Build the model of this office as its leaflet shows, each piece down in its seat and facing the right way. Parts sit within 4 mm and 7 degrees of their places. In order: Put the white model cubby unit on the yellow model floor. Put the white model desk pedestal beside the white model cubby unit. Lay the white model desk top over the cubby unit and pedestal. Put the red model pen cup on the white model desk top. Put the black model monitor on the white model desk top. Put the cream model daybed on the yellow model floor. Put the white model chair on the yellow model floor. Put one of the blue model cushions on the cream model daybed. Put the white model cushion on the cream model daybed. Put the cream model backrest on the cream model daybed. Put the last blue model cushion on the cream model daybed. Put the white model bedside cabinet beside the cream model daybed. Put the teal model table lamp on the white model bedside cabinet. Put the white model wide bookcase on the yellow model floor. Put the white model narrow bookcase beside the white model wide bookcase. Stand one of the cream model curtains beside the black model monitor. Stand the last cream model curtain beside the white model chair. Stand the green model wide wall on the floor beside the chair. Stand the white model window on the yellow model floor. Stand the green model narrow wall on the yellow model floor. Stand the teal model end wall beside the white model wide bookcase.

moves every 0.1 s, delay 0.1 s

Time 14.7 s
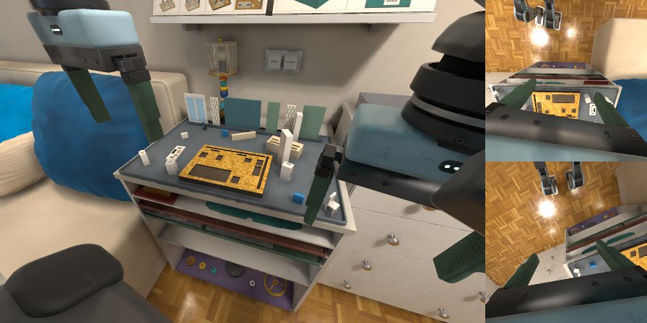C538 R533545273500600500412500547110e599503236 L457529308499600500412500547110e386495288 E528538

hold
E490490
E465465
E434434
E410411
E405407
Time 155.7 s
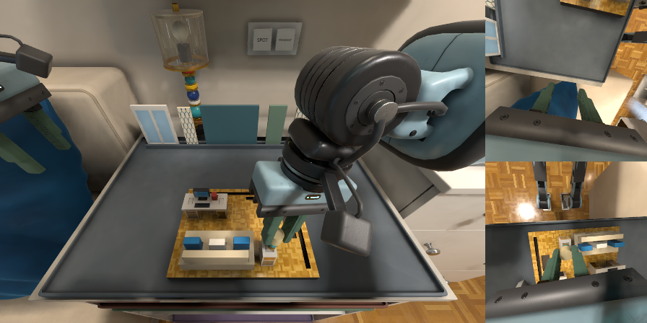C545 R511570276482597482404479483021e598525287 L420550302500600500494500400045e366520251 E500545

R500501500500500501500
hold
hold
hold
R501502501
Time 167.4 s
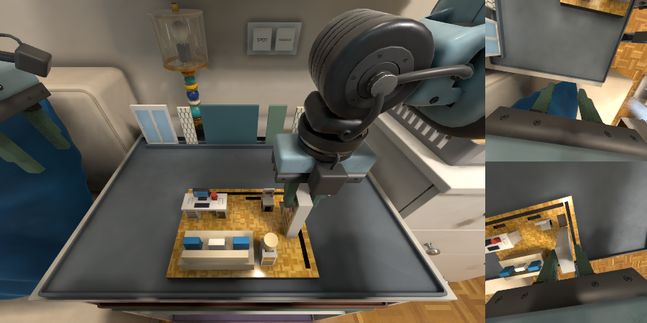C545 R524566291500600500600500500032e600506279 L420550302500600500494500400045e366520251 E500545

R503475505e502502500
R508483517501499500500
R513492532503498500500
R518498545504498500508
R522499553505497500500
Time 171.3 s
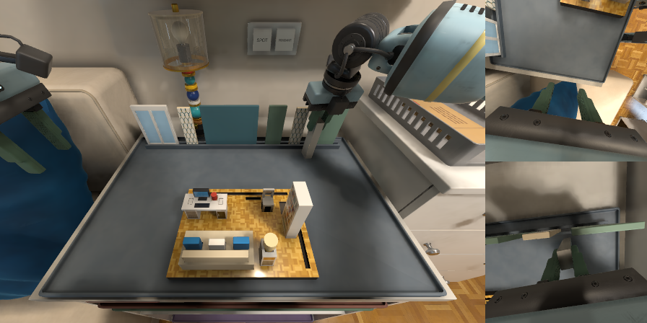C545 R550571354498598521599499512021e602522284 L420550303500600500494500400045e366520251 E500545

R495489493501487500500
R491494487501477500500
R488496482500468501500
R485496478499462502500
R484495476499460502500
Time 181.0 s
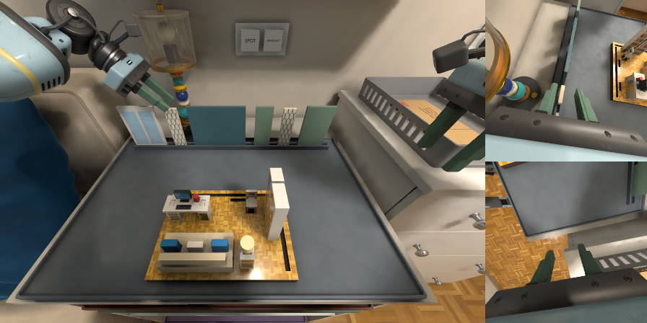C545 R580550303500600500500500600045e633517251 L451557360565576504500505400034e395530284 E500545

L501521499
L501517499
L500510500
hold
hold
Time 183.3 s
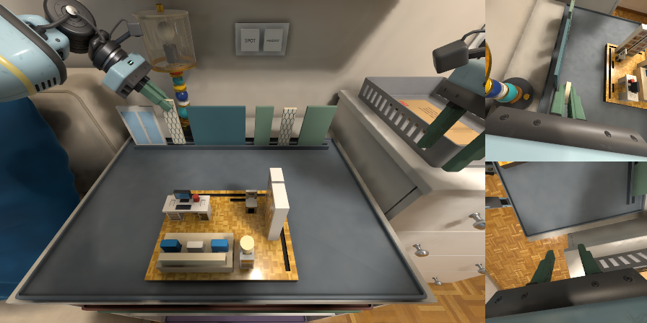C545 R580550303500600500500500600045e633517251 L455555353564577500499501400007e392528282 E500545

L525501448491500502500e484500488
L526501448491500502500
L526502449491500501500
L523501452492500501500
L519502459493500501500
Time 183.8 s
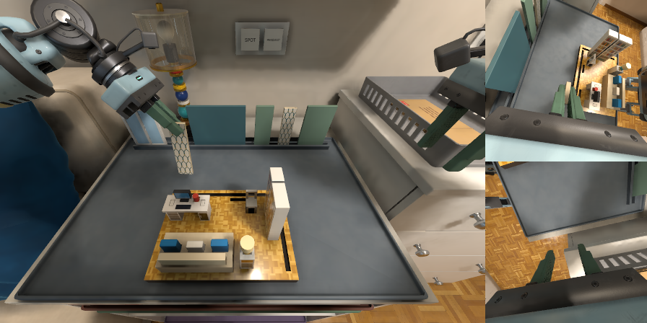C545 R580550303500600500500500600045e633517251 L468555326560579489500486401007e383526275 E500545

L513505474495500500500e497502498
L507506487497500499500e497506499
L502505495
L500502499499500500500
L500500500
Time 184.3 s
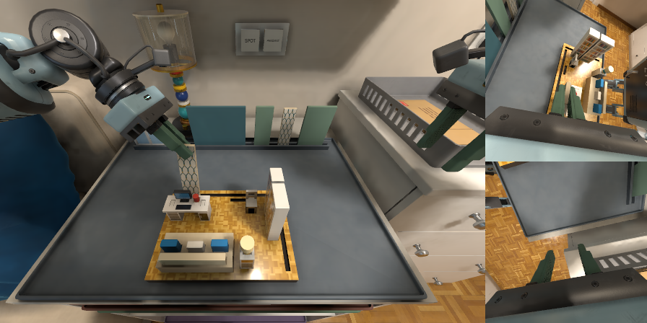C545 R580550303500600500500500600045e633517251 L474558313560578484501479402007e382527274 E500545

hold
hold
L500502500
L501504501
L501505501
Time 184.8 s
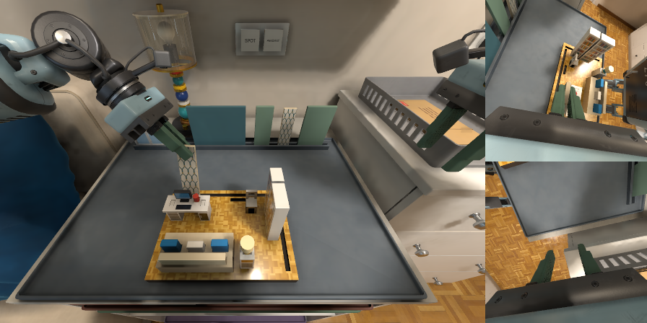C545 R580550303500600500500500600045e633517251 L475559313560578483501478402007e382527274 E500545

hold
L502502501
L503501502501500500500
L501500498504500499500
L499499493507500498500
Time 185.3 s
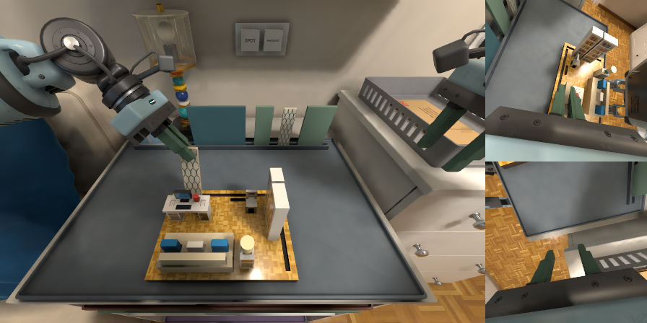C545 R580550303500600500500500600045e633517251 L475560314560578484501479402007e382527274 E500545

L498499490509500497500
L498499490510500497500
L498500490509500497500
L498501490508501498500
L498504493505501499500
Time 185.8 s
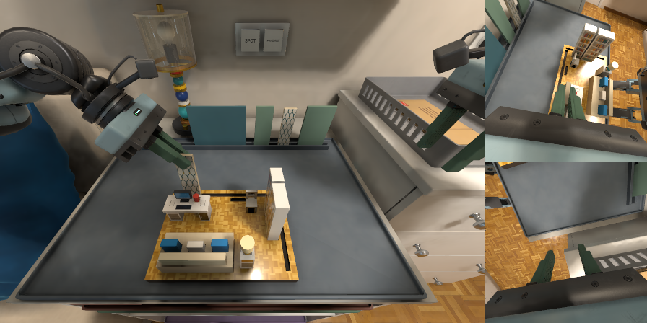C545 R580550303500600500500500600045e633517251 L474560308564577498500498400007e375528267 E500545

L498506497
hold
L500502500499500500500
hold
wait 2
L500500499500500500511
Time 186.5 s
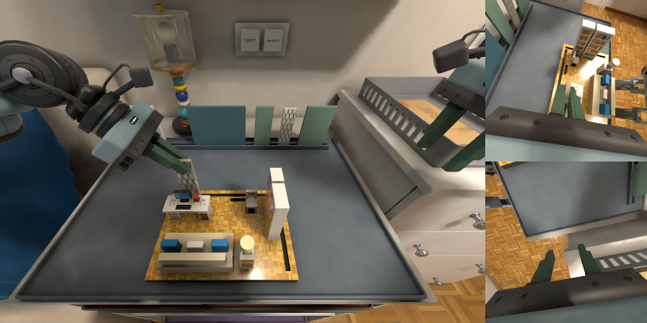C545 R580550303500600500500500600045e633517251 L474562308564577499500499400007e373528266 E500545

hold
hold
hold
R499497500500500505480 L500493501e500502501
R497492500500500513500 L500480501
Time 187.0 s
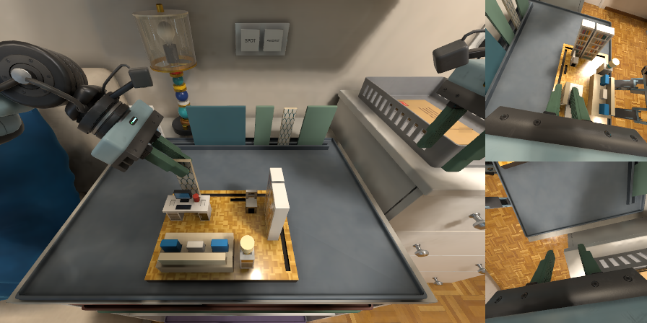C545 R580550303499600500500500600045e633517251 L474561307564577499500499400018e373528265 E500545

R491487504500500522500 L499471500500500501500
R483485511500500530500e507518496 L496467499500500502500
R473490523500500528500 L484476499500500505500
R465501537500500518500 L467491498500500510500
R458508545500500511500 L450501496500500516527
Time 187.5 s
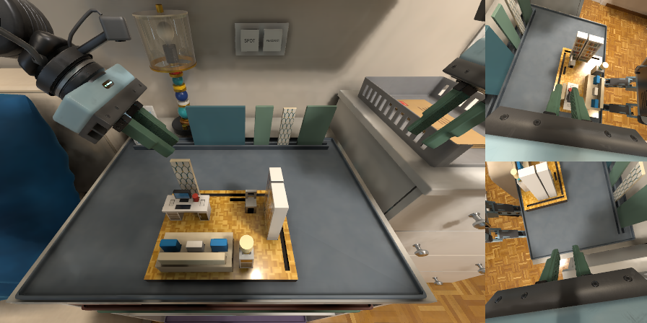C545 R570545310458591500500500600025e636523250 L468548307559580499500499400018e374523265 E500545

R457511546500501508500 L438504495500500520500e487497481
R458512546500501507500 L432504494500500522500e486499479
R458512547500500507500 L429504494500500523500e487499479
R458512547501500507500 L431503494500500523500e488500480
R458512547501500507500 L432503494500500522500e489502481
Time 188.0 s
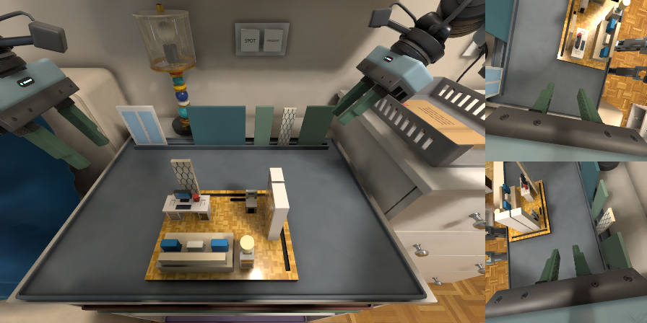C545 R547551335444583499500501600025e621523270 L434549304526597500500500400045e367521254 E500545

R462512546501500506500 L442502495500500519500e491503484
R467511546501501505500 L457502496500500515500e494501488
R478510541500501504500 L475501498500500509500e497499493
R490507532 L490500499500500504500
R497504521501500501500 L498500500
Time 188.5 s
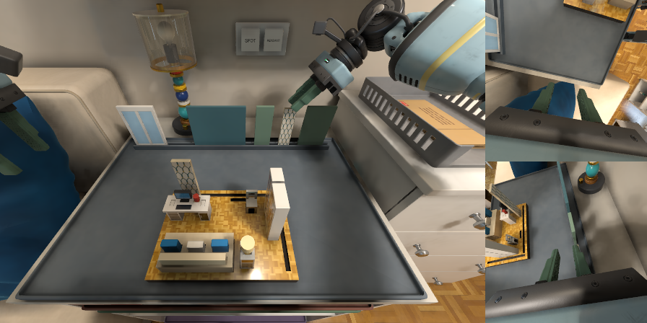C545 R531557358436577499500501600025e598527288 L411550302501600500500500400045e363522246 E500545

hold
hold
hold
hold
hold
R501509500
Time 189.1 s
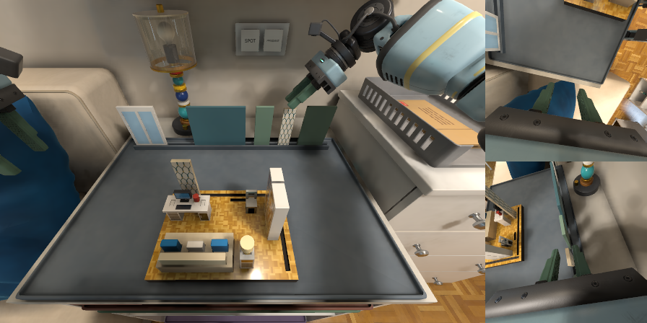C545 R530557362436577500500501600025e592528290 L411550302500600500500500400045e363522246 E500545

R501518500
R501521501
R501518501500501500500
R501510500
hold
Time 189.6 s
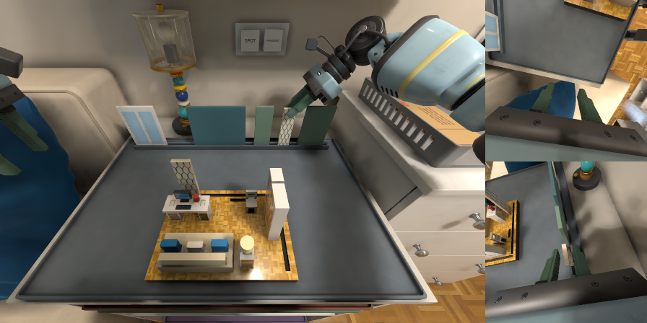C545 R531566362436577500501500600025e594532290 L411550302500600500500500400045e363522246 E500545

hold
R500500500500500500481
hold
hold
hold
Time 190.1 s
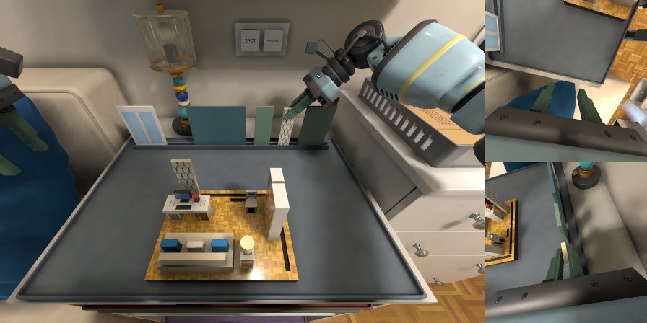C545 R531566362436577500501500600008e594532290 L411550302500600500500500400045e363522246 E500545

hold
R500500500500500500497
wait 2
R500489500
R498480498
R492482490499500499500
R484491479497500499500
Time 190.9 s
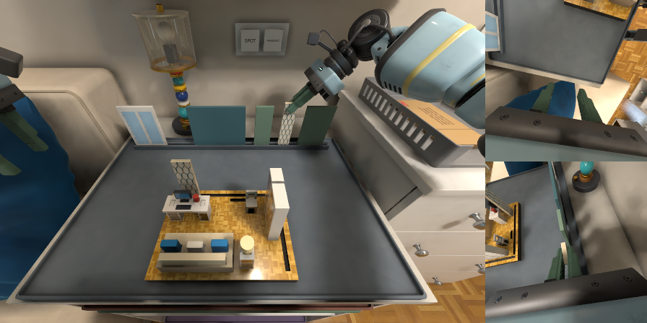C545 R530560360436577500501501600007e594529290 L411550302500600500500500400045e363522246 E500545

R475494467496500499500e513491493
R467494456495500499500e513489493
R462493451494499498500e508488493
R461495449493500498500
R461494449493500499500
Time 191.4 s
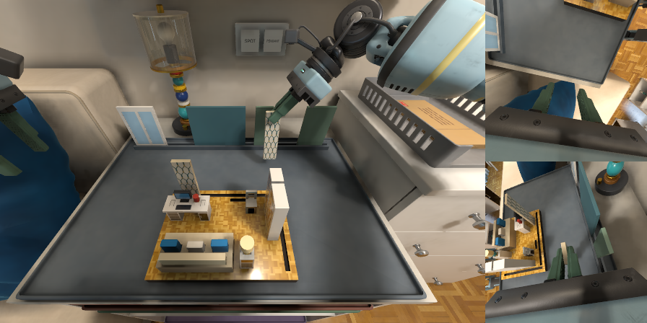C545 R512557337439579492501511599007e599524286 L411550301500600500500500400045e363522246 E500545

R462492450494500499500
R463494452494500499500
R467498458494500499500
R479508473e494497502
R491516488e498503502
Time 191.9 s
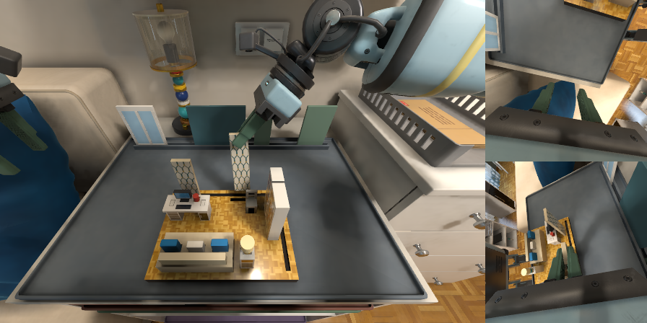C545 R494556314440579485502520598007e596520287 L411550302500600500500500400045e363522246 E500545

R498513496e500503501
hold
hold
R500499501499500500500
hold
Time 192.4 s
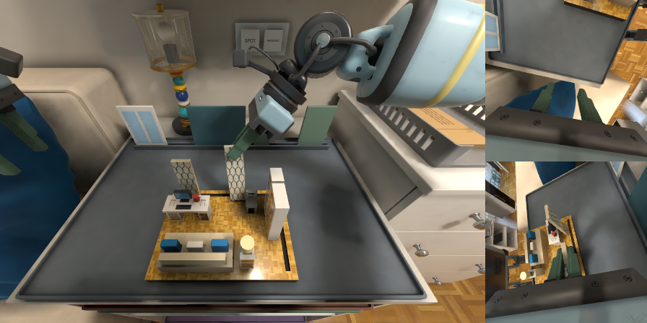C545 R494559313440578484502521598007e596521287 L411550302500600500500500400045e363522246 E500545

hold
hold
R500502500
R500504500
R500505500
R500504500
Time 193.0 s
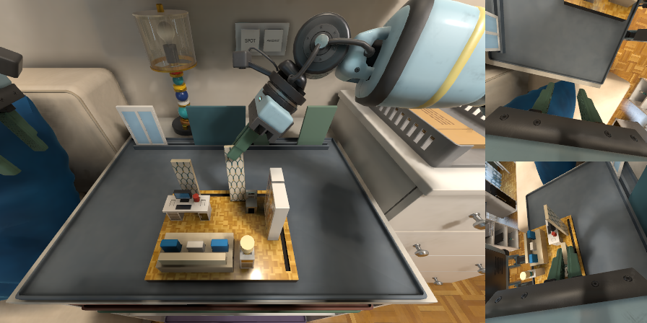C545 R494560313440578484501521598007e596521287 L411550302500600500500500400045e363522246 E500545

R499502502
R497501503501500500500
R498501498504499501500
R501499493508500502500
R502500491510500503500
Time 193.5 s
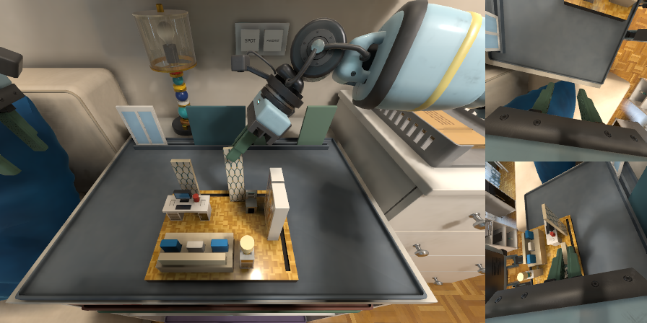C545 R493561313440579486501518598007e597521286 L411550302500600500500500400045e363522246 E500545

R502500491510500503500
R502500491509500503500
R502501491508500503500
R502504494505500502500
R501506497
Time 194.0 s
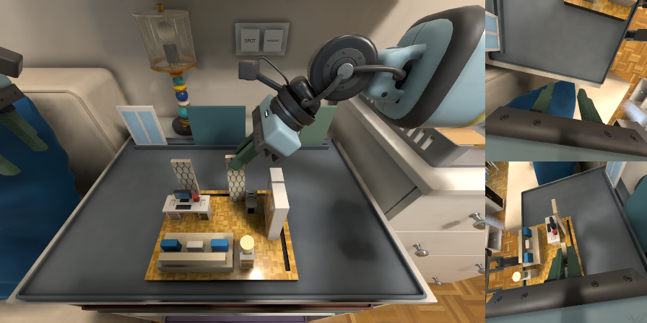C545 R495561308436577499500501600007e604519283 L411550302500600500500500400045e363522246 E500545

R501505499
hold
hold
hold
hold
R500502500500500499511
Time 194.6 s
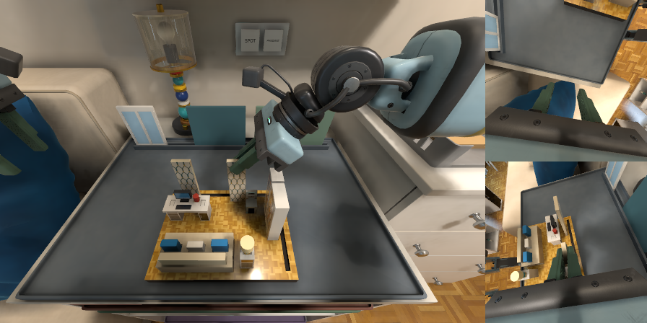C545 R495562307435576500500500600007e604520283 L411550302500600500500500400045e363522246 E500545

hold
hold
hold
R500493500
R500482500
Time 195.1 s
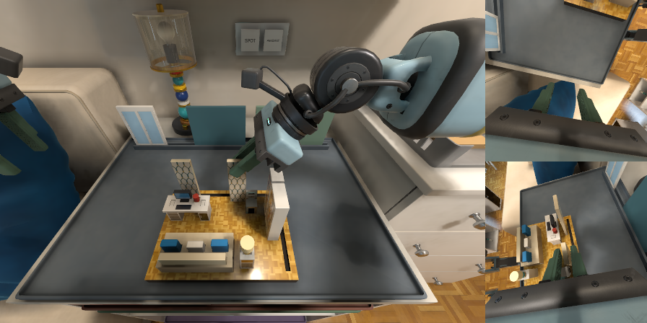C545 R495563307436577500500500600018e604520283 L411550302500600500500500400045e363522246 E500545

R500471500e499486496
R500462500e497482495
R505464505e498487496
R514475513e504496496
R525488523500499500508e510505496
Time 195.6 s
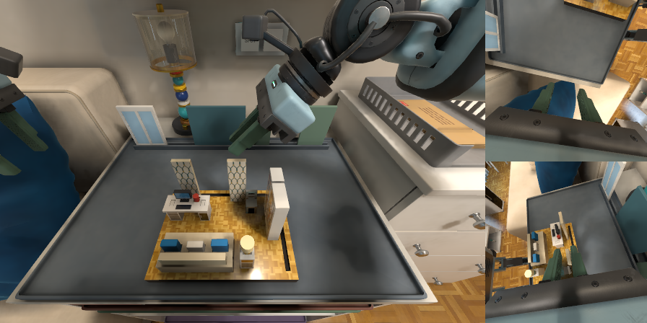C545 R496547308436577500500500600018e603514281 L411550302500600500500500400045e363522246 E500545

R534500532e514513496
R540508538e515516496
R543510538
R545509537
R546509534
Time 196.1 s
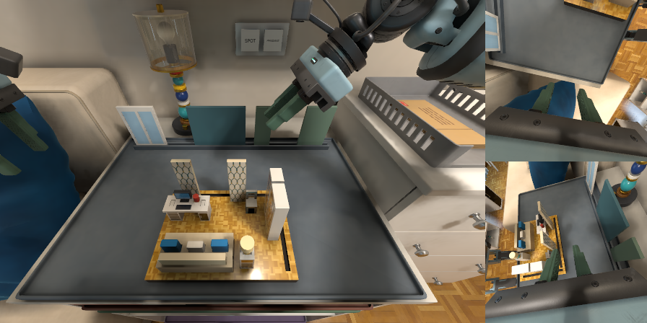C545 R517548327436577500500500600026e611521279 L411550302500600500500500400045e363522246 E500545

R547508533
R548508532
R549509531e503506499
R549509530e500505501
R542507532e492505506
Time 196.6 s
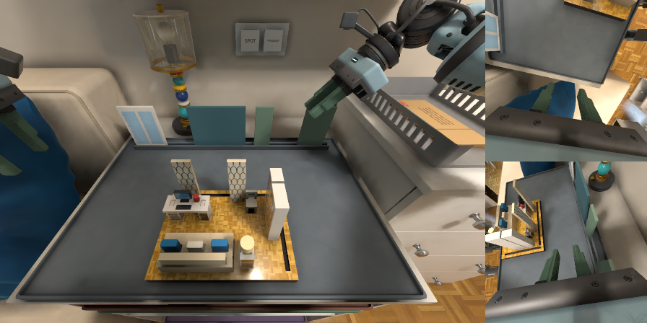C545 R543552345436577499500500600026e613526278 L411550302500600500500500400045e363522246 E500545

R529508536e478502516
R514507534
R500505527
R494503517
R495501507
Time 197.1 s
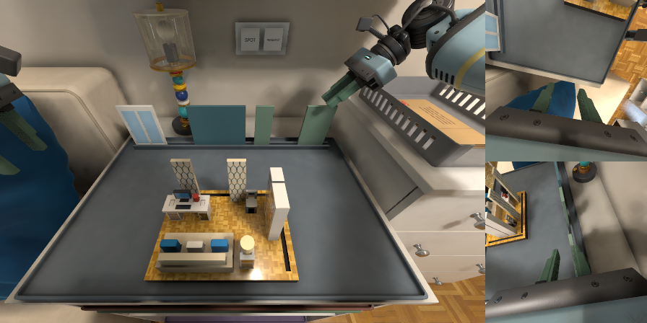C545 R553555361436577499500501600026e600527286 L411550301500600500500500400045e363522246 E500545

R498500502500501500500
hold
R500500500
hold
hold
R500508500
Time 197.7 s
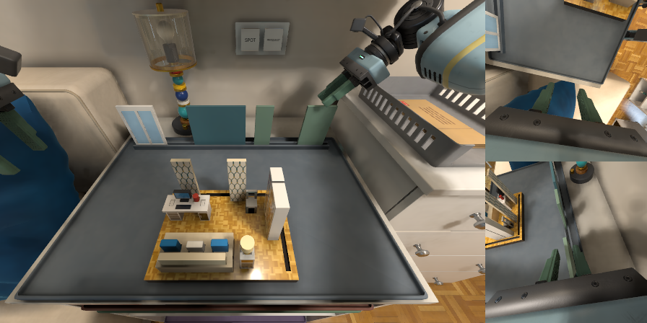C545 R553556362436577500500501600026e600527287 L411550301500600500500500400045e363522246 E500545

R500517500
R501521501
R501518501
R500510500
hold
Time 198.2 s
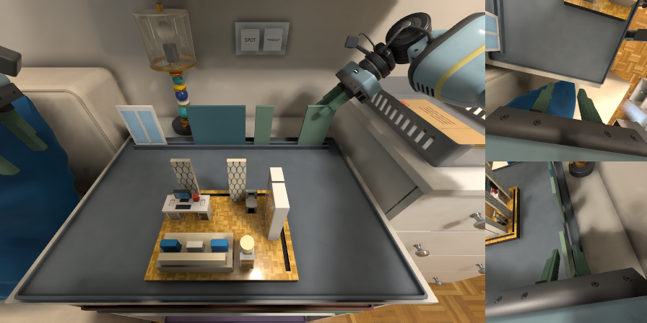C545 R553564362436577500500501600026e602531287 L411550301500600500500500400045e363522246 E500545

R500500500
R500500500500500500481
hold
hold
hold
hold
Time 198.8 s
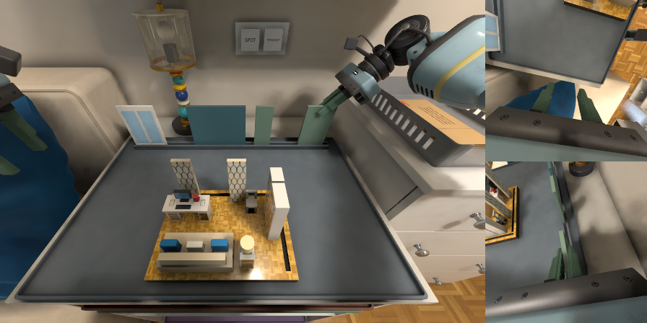C545 R553564362436577500500501600008e602531287 L411550301500600500500500400045e363522246 E500545

hold
R500489500500500500497
R498480498
R490483490499500500500
R480493481497500500500
R469496470496500500500
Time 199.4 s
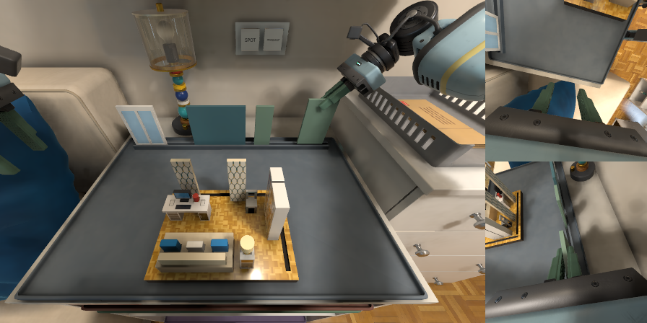C545 R550558359436577499500502600007e604529285 L411550301500600500500500400045e363522246 E500545

R459497460495500501500
R454497455494500501500e512494492
R453497455493500501500
R452497454493499501500
R452498454494499501500
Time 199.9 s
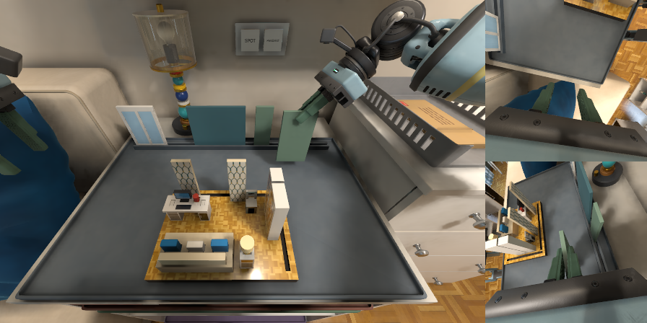C545 R529557340436576492500511599007e609527281 L411550302500600500500500400045e363522246 E500545

R455497457494500501500
R460498461494500502500e493493503
R472502473
R485506486498500501500
R494505495
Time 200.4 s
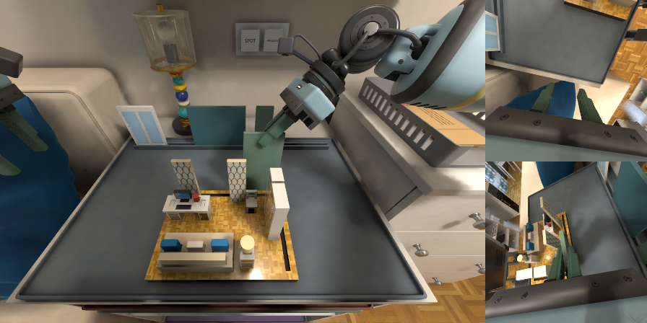C545 R507557318434573484500520598007e607525283 L411550302500600500500500400045e363522246 E500545

hold
hold
hold
hold
R501502500
R501503500
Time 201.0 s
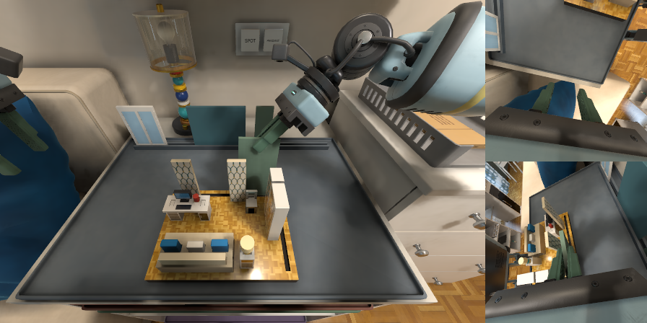C545 R506558317434573484500521598007e607525283 L411550302500600500500500400045e363522246 E500545

R500504500
R500504501
R502502502
R504501503501500499500
R502500498504500499500
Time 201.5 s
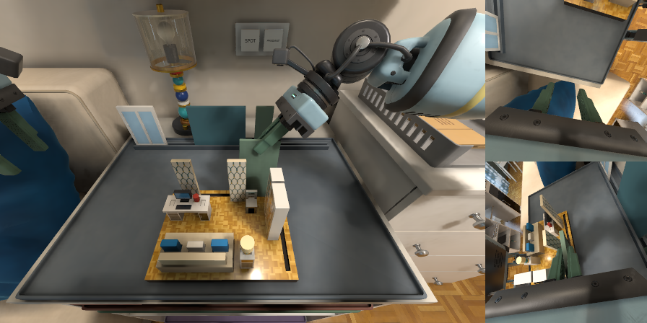C545 R507559318434573484500521598007e607526283 L411550302500600500500500400045e363522246 E500545

R500499493508500499500
R499500490509500499500
R499501490509500499500
R499501490509500498500
R499501490509500498500
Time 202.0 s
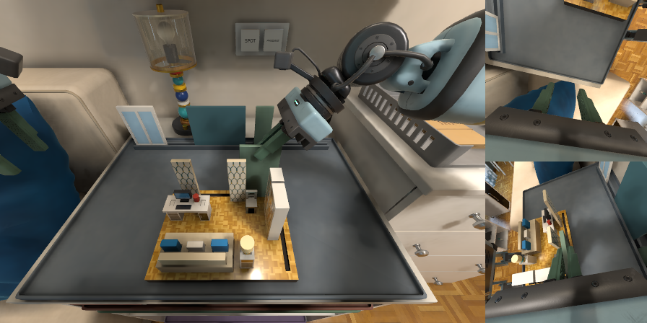C545 R506559313435576496500505600007e611523279 L411550302500600500500500400045e363522246 E500545

R499503493
R499505497
R500505500500500500500
R500502500
R500501500
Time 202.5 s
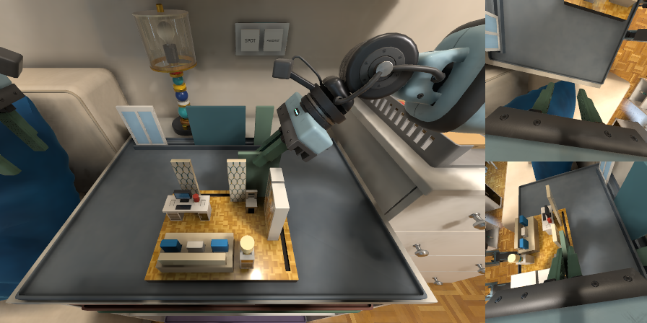C545 R506561311436577500500500600007e612522278 L411550302500600500500500400045e363522246 E500545

hold
hold
R500501500500500500511
hold
hold
hold
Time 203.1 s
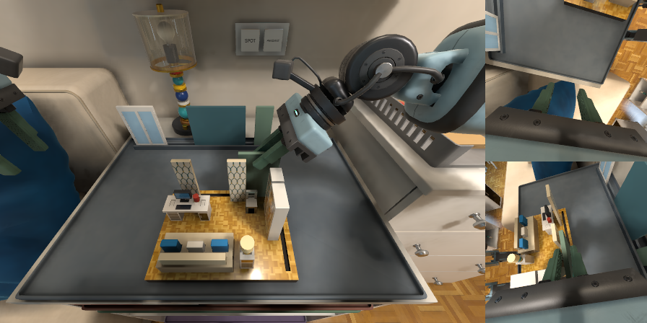C545 R506561311436577500500500600018e612523278 L411550302500600500500500400045e363522246 E500545

R500494500 L502500506501500498489
R500483500 L506501518501500493500
R500473500 L510503532501501487500
R500468500e496483497 L515504545501502482500
R508474499500500497500 L518504553502501479500
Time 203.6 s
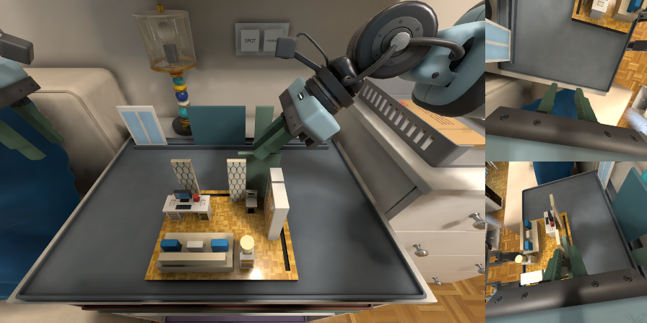C545 R506551311436577500500500600018e611518278 L415551314518598501499501400034e366522252 E500545

R522486497500499493500 L519503558502501478500e517505530
R537498494500499489527 L519502558502501478500e520510533
R550503492500499485500 L519502558502500477500
R559504491500498482500 L516503556502500479500
R561504491500498481500e518494479 L513503552501500483500
